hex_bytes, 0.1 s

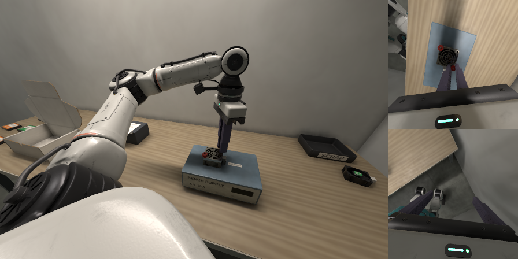R 449 96 -156, 0 100 0, 58 0 -81, 128. L 96 274 353, 0 100 0, -14 0 99, 14. Base. Head 54 30. Camera 401, 0 50 86, 100 0 0

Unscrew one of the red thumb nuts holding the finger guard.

800800800800800800000800800800800800578FFF800800800800800
